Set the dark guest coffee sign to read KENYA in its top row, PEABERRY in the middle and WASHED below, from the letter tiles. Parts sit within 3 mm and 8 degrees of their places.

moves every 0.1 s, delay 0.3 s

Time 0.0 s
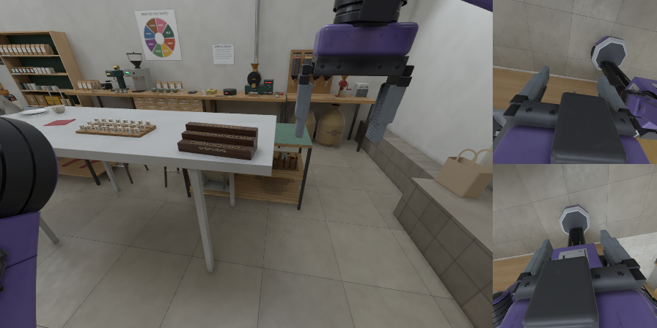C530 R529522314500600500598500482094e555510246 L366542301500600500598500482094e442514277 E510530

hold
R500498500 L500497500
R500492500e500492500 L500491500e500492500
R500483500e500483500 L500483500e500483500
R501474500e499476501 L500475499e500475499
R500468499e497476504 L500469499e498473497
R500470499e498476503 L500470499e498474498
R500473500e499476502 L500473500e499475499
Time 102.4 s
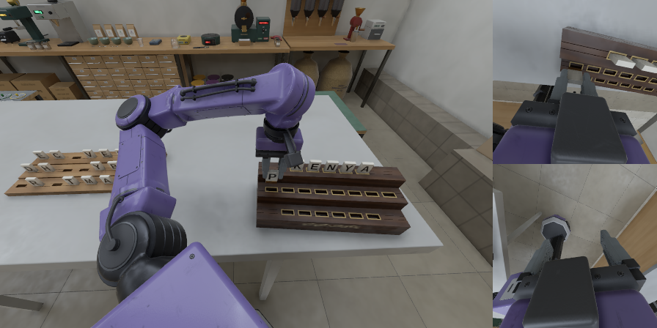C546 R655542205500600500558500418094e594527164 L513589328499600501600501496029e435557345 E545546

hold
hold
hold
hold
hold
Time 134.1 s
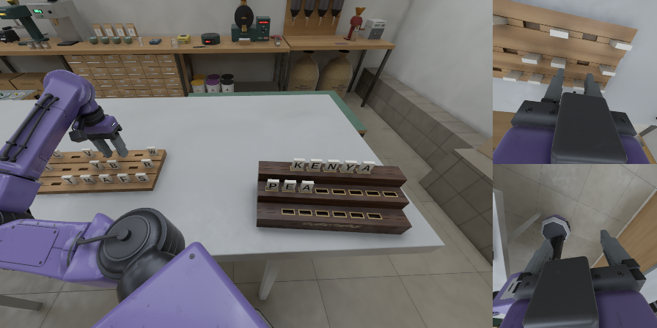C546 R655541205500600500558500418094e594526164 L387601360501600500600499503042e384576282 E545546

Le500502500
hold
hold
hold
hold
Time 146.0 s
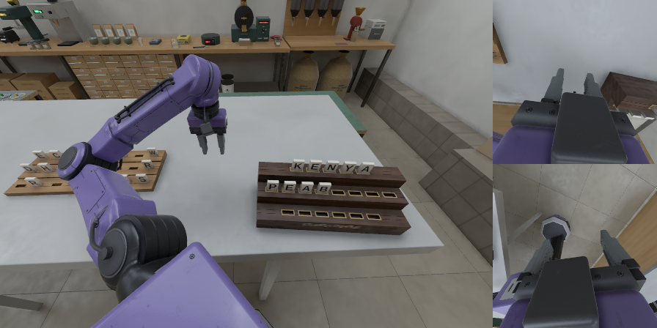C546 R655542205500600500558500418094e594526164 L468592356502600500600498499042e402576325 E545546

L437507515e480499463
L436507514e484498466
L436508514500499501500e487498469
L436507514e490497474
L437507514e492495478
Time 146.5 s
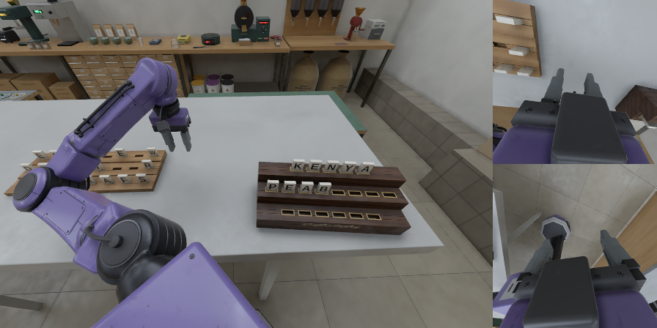C546 R655542205500600500558500418094e594526164 L440595362501600500600499501042e391578308 E545546

L437507515501499501500e494493482
L437506515e495490485
L436506515e497490491
L437505514500499501500e498489494
L439503514e500493500
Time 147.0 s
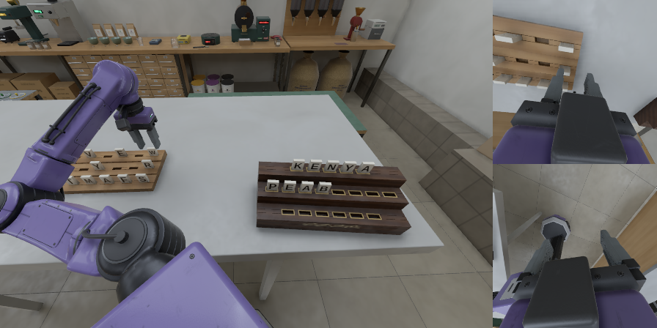C546 R655542205500600500558500418094e594527164 L412598369501600500600499502042e386577297 E545546

L447504512e501495504
L457506510501499501500e501498504
L471508507e501501503
L483508504e501505502
L492506501500499501500
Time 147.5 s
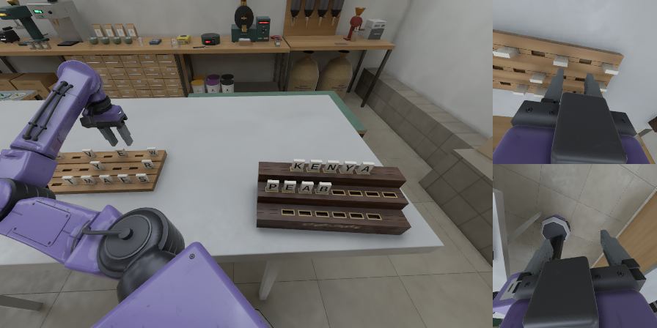C546 R655542205500600500558500418094e594526164 L386600375501600499600499503042e386573295 E545546

hold
hold
hold
hold
hold
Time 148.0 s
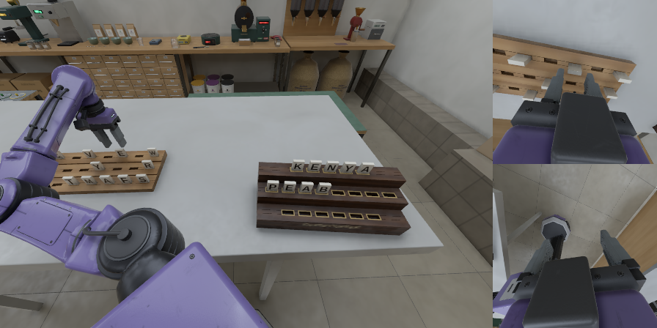C546 R655542205500600500558500418094e594527164 L379603376500600500600500505042e386574296 E545546

hold
L500508500
L501516500
L500521500
L500519500
L500514500
L500508500
L500504500
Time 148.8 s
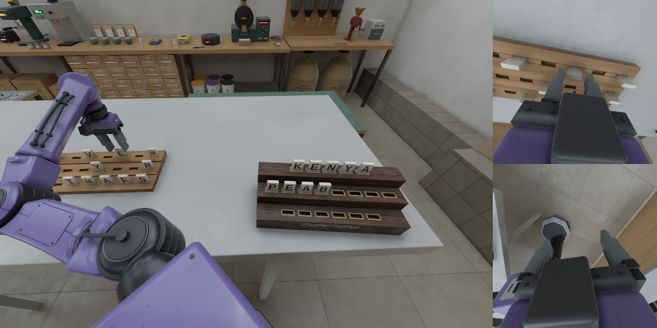C546 R655542205500600500558500418094e594527164 L379609376500600500600500505042e386576296 E545546

hold
hold
L500500500500500500472
hold
hold
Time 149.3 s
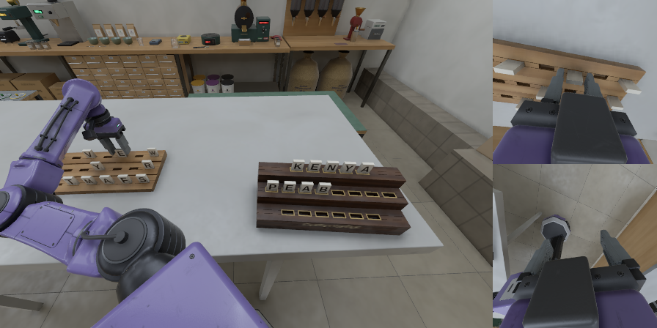C546 R655542205500600500558500418094e594527164 L379612376500600500600500505042e386578295 E545546

hold
L500498500
L500493500
L501485500
L507473498e500490503
L515464496500501500500e499483501
L531464493
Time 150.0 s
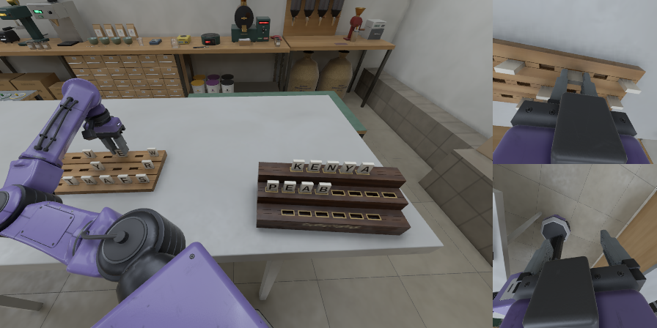C546 R655542205500600500558500418094e594527163 L379611376500600500600500505029e386577295 E545546

L546472489
L557483487500501500500
L562491485
L564494485e500490497
L565495485499501499500e502489504
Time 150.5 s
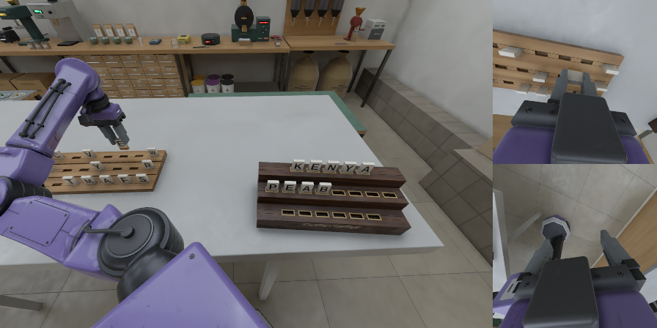C546 R655542205500600500558500418094e594527164 L389597374500600500600500504029e386570294 E545546

L565494486e503489508
L564494485e504488511
L564494485
L565493485500501499500
L565493485
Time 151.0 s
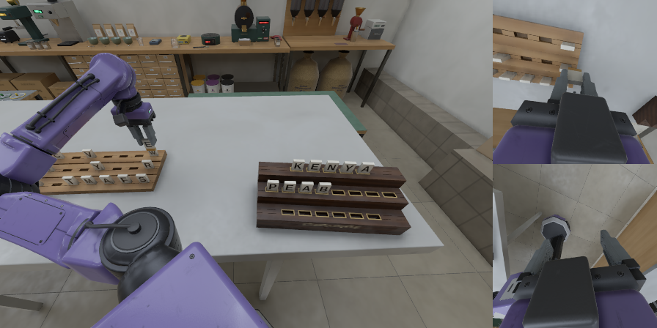C546 R655542205500600500558500418094e594526164 L417594368499600500600501503029e386564294 E545546

L565493485
L564494485499501499500
L564494485e521501542
L565493485e528513551
L565492485500501499500e534524556
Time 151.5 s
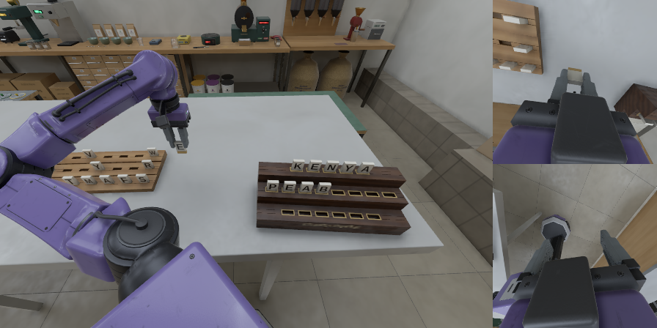C546 R655542205500600500558500418094e594527164 L446590361499600500600501502029e390558303 E545546

L564491484e545531559
L561489483500501499500e554532556
Re500500500 L557487483e555522548
Re500500500 L553484483e551504536
L551479482501501500500e547487527
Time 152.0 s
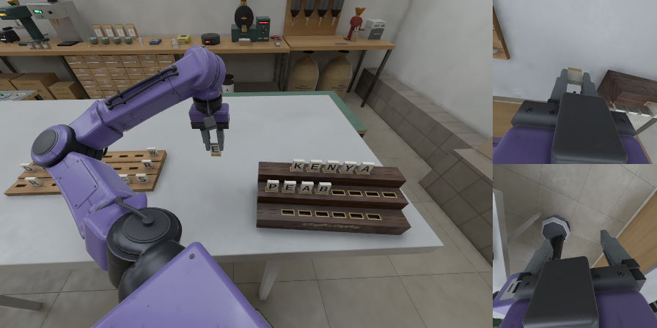C546 R655542205500600500558500418094e594526164 L475587354499600500600501500029e403564326 E545546

L552475480e548476522
L554475479e550470517
L557477479e551468512
L559483479500500499500e551469507
L561489478e552471503
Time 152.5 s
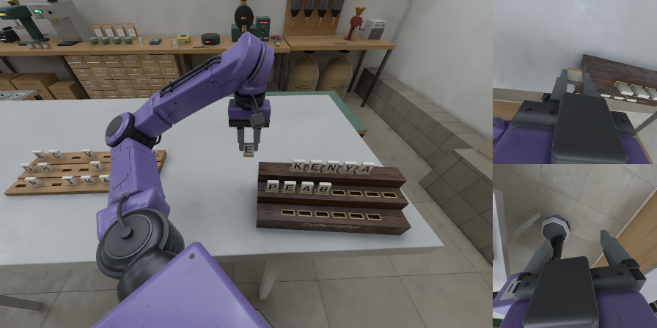C546 R655542205500600500558500418094e594526164 L500580346499600500600501499029e427565343 E545546

L561496478499501499500e551474499
L562501478e551476495
L562505478499501498500e550477491
L562508478500501498500e549477487
L558516480e546486487
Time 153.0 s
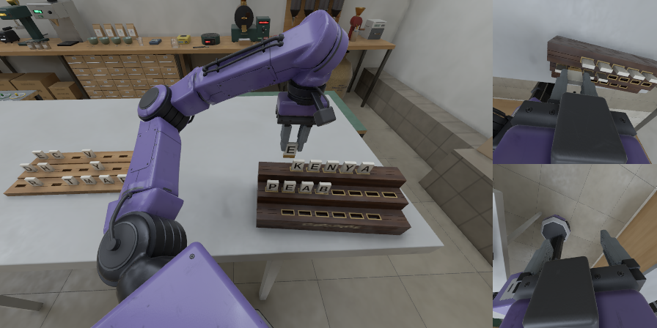C546 R655542205500600500558500418094e594526164 L527572336498600500600502498029e451551346 E545546

L551528483500501498500e542500491
L539537487e532515498
L525541492e519523504
L512536497499501498500
L504527500
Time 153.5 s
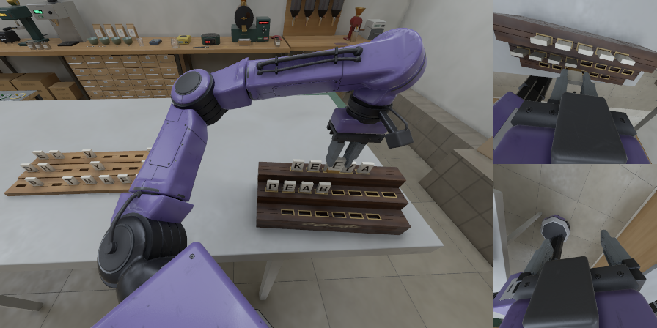C546 R655542205500600500558500418094e594526164 L553577327498600501600502497029e473542341 E545546

L501516500
hold
hold
hold
hold
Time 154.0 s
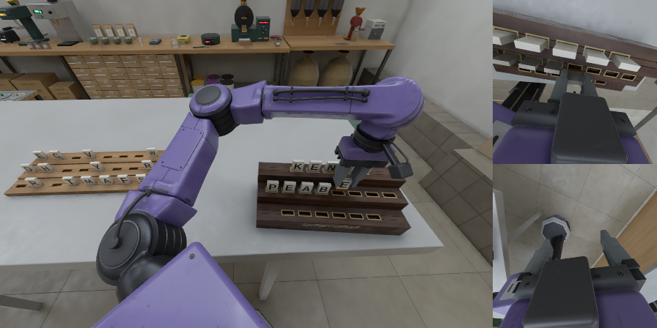C546 R655542205500600500558500418094e594527163 L560592325500600500600500496029e479550342 E545546

hold
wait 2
L500500500
hold
hold
L499501500
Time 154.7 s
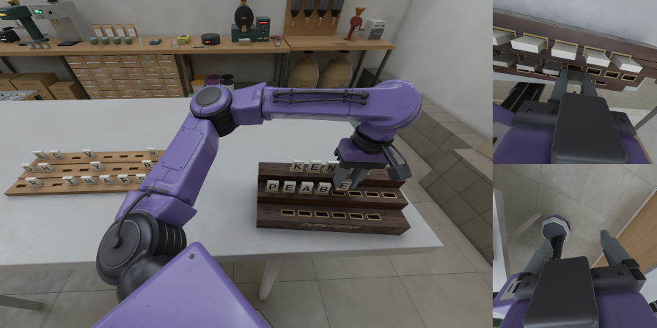C546 R655542205500600500558500418094e594527164 L560592325500600500600500496029e479550342 E545546

L499502500
L500504500
L500505500
L500506500
L500506500
L500506500
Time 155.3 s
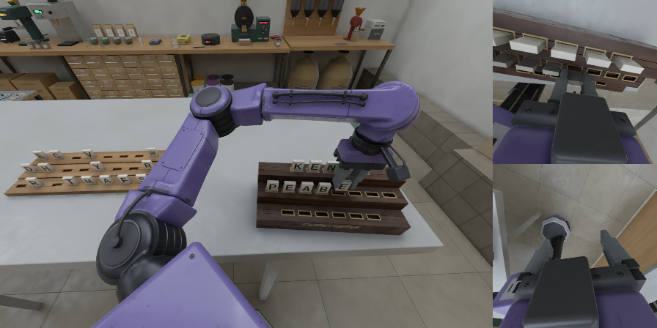C546 R655542205500600500558500418094e594527164 L560593325500600500600500496029e479550343 E545546

L500506500
L500506500
L500506500
L500504500
hold
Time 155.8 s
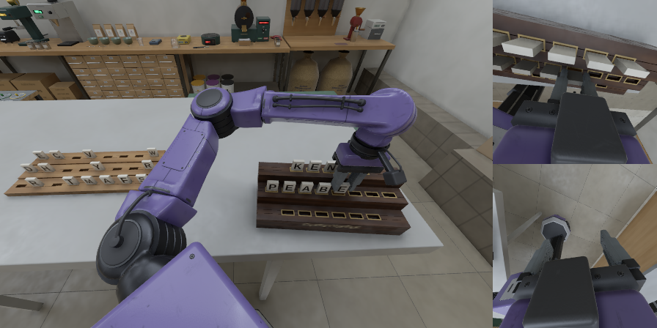C546 R655542205500600500558500418094e594527163 L560596325500600500600500496029e479552343 E545546

L500501500
hold
hold
L500501500500500500510
L500501500500500500507
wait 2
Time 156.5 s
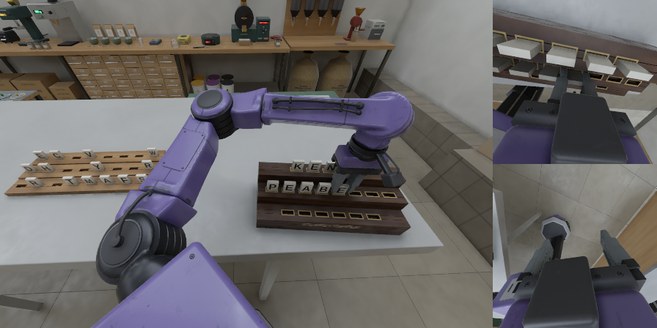C546 R655542205500600500558500418094e594527164 L560597325500600500600500496029e479552343 E545546

L499496500e501502500
L499490500
L498477501
L495462502
L486454505500500500506e489476495
